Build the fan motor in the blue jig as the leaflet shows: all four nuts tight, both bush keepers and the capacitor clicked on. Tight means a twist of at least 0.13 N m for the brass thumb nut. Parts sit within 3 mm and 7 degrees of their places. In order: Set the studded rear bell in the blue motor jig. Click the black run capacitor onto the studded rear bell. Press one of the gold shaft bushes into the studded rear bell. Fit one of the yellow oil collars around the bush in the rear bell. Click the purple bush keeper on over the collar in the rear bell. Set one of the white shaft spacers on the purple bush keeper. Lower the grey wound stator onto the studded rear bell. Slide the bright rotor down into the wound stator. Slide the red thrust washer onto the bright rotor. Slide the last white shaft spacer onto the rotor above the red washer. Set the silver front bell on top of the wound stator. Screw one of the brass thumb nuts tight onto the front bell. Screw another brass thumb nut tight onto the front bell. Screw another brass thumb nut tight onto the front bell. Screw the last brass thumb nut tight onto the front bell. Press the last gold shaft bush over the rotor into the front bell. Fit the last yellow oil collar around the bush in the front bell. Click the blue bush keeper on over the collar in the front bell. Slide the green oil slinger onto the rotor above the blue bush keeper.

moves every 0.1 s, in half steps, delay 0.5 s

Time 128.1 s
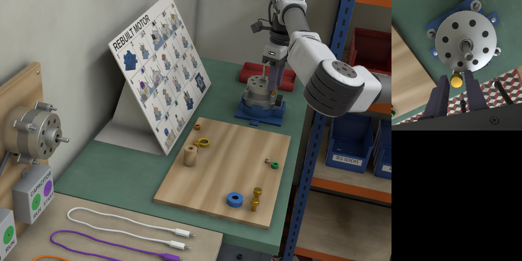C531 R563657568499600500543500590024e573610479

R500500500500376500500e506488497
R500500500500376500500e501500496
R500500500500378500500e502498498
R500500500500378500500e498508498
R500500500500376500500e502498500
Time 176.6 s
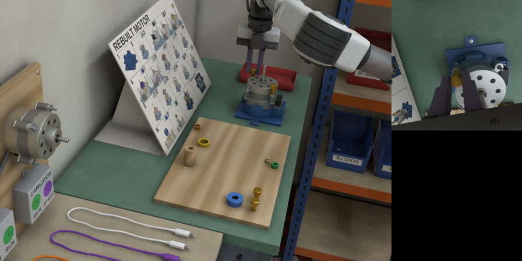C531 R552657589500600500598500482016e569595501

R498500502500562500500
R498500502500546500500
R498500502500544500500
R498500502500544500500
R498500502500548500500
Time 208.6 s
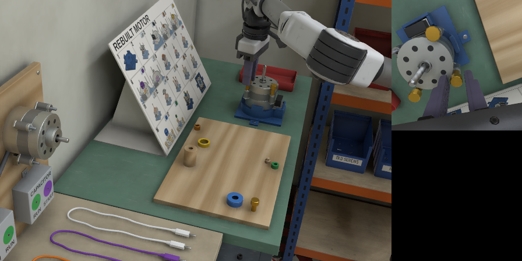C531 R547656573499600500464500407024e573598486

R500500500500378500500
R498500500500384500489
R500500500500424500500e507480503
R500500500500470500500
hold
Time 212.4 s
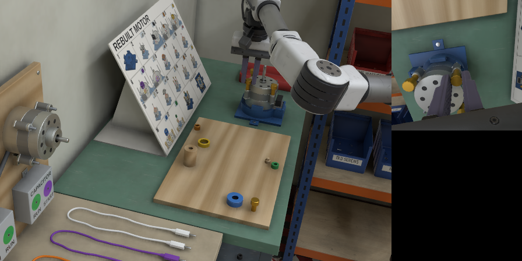C531 R547657573499600501403499522017e568614486

R498500500500624500500e500498500
R498500500500624500500e502488500
R498500500500618502500
R500500500500590502500
R500500502500562500500
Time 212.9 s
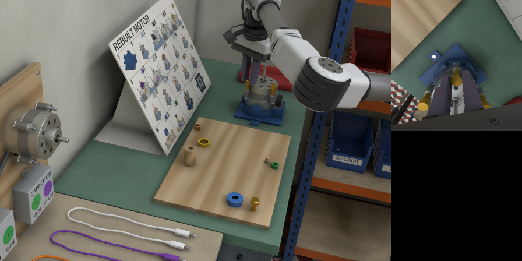C531 R547657573500600501437499577017e569613486

R500500502500546500500e500498500
R498500500500542500500e506478497
R500500500500540500500
R500500500500544500500
R500500500500572500500e498508500
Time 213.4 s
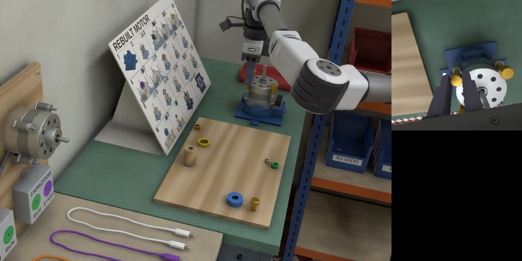C531 R547657573499600500526500597017e568614487

R500500502500588500510
R500500502500522500507
R500500502500436500500
R500500498500388500500
R500500498500378500500
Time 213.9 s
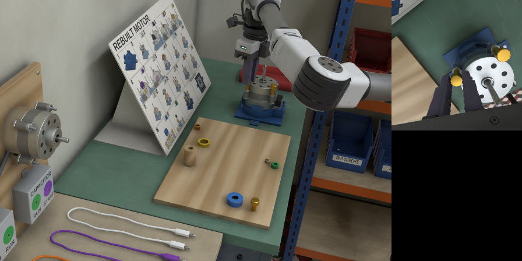C531 R547657573500600500562500578017e569612487

R500500500500376500500
R500500500500376500500
R500500500500376500500
R500500500500376500500
R498500500500376500500
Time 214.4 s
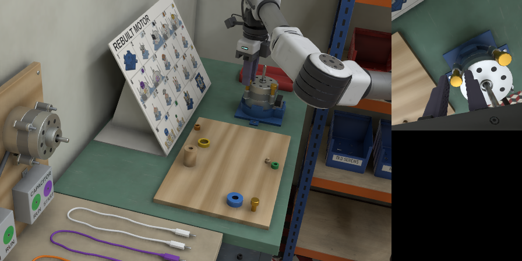C531 R547657573500600500541500591024e569611487

R500498498500376500500
R500500498500376500500e508480499
R500500500500376500500e502496498
R500500500500376500500e502498498
R500500500500376502500e500504498
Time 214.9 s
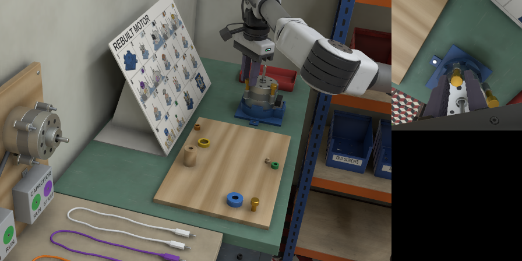C531 R547657573500600500437500578024e571603486

R500500500500376500500
R500500500500378500500e500500500
R500498500500376500500e498504500
R500500502500376500500e498504500
R500500500500376500500e498506500
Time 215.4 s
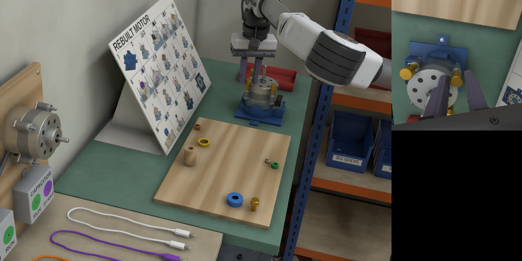C531 R547657573500600500402500479024e573598486

R500500500500378500500
R500500500500376500500e500502500
R500500500500376500500e500500500
R500502500500376500500e498504500
R500500500500376500500e498502500
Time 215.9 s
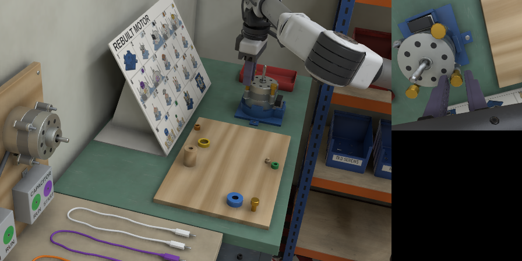C531 R547657573500600500474500403024e573599486

R500500500500376500500
R500500500500386500485
R500498500500426500500e507482503
R500498500500470500500
hold
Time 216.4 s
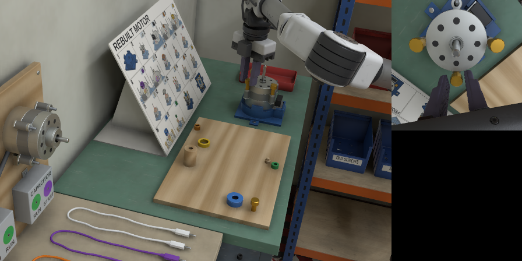C531 R547657573499600500574501433024e573599486

hold
hold
R500500500500534500500
R500500500500570500500
R500500500500598500500
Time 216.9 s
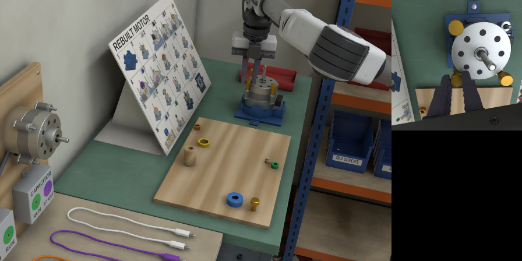C531 R547657573499600500600501493017e574596487

R500500500500612500500
R500500500500620500500
R500500500500622500500
R500500500500622500500
R500500500500616500500e490534502
R500500500500590500500
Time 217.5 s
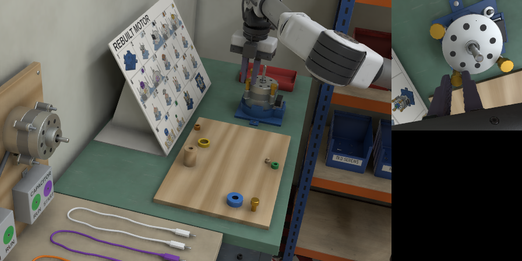C531 R547657573499600500588501453016e573599486

R500500500500560500500
R502500500500544500500
R502500500500540500500
R500500500500540500500
R500500500500546500500
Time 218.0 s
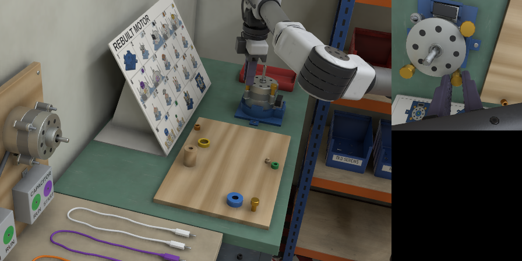C531 R547657573499600500502500400016e570607486

R500500500500572500500
R500500500500602500500
R500500500500618500500e498504502
R500500500500622500500e500494502
R500500500500622500500
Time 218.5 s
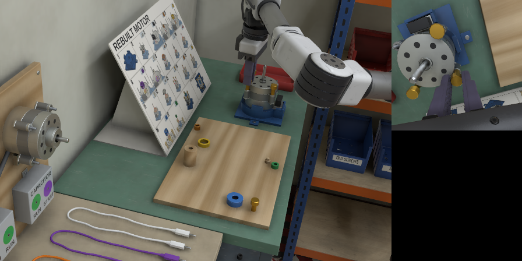C531 R547657573499600500459500409016e569610486

R500500500500616500500
R500500500500590500500
R500500500500560500500e504486497
R500500500500544500500e506472499
R500500500500540500500
